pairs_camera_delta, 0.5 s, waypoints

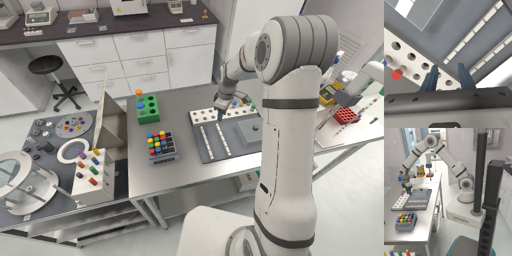R 140 -59 818, 0 63 78, -51 67 -54, 37. Base. Head 13 51. Camera 700, 0 -63 -78

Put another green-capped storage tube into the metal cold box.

position x=+181 y=-75 z=+68 rotation rx=+0.3 ry=+0.8 rz=+0.6 | base forward=+0 left=+0 turn_left=+0.0
